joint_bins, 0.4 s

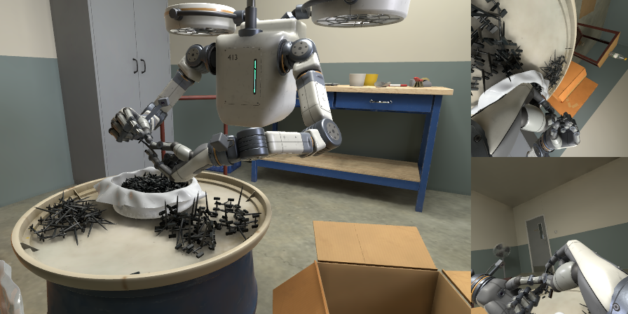R joints 16 40 -36 105 -144 -4 -130, 501 -38 841, 41 86 -32, 76 -13 64, 2, tips 15 35 124, 16 60 126, 7 44 66, -10 41 59, -21 41 53. L joints 30 24 -28 81 99 -59 91, 503 -10 812, 4 -94 33, -33 30 90, 0, tips 16 -39 124, 17 -55 126, 6 -44 67, -10 -42 59, -22 -41 54. Torso joints 427. Camera 999 457 972, -85 -45 -26, -47 88 1

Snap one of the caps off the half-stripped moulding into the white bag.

166 150 90 124 138 130 148 1 128 128 128 128 128 128 128 128 127 128 129 127 127 129 127 128 128 128 128 128 128 128 0 128 128 128 128 128 128 128 128 128 128 128 128 128 128 128 128
